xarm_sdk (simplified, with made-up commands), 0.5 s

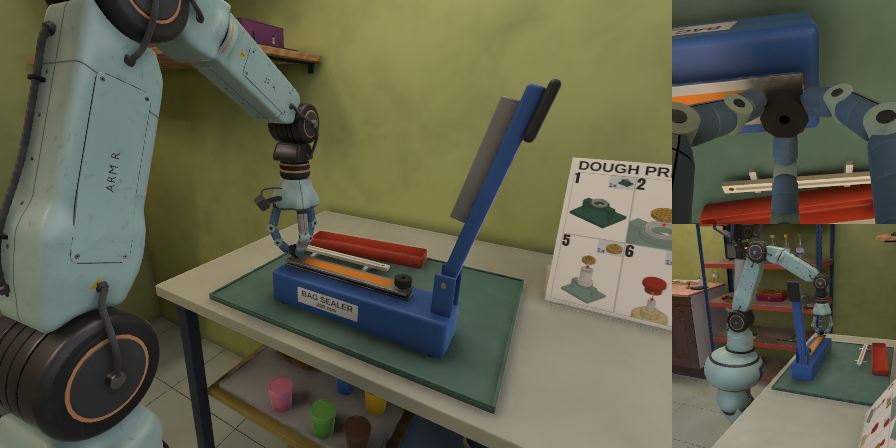R 410 -107 129, 0 0 -100, 83 55 1, 26, tips 0 -21 146, 19 10 146, -17 11 146. Base. Camera -266 -315 423, 93 17 -33, 18 -98 1
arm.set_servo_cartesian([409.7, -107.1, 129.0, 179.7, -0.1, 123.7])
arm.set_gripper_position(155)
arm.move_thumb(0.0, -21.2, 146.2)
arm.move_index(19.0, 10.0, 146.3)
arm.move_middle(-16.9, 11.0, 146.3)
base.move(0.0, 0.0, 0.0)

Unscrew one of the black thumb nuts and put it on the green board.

arm.set_servo_cartesian([430.8, -122.2, 141.8, 179.6, -0.1, 115.5])
arm.set_gripper_position(63)
arm.move_thumb(0.0, -14.9, 143.5)
arm.move_index(12.0, 7.0, 143.4)
arm.move_middle(-9.1, 5.9, 142.4)
base.move(-0.2, 0.1, 0.0)
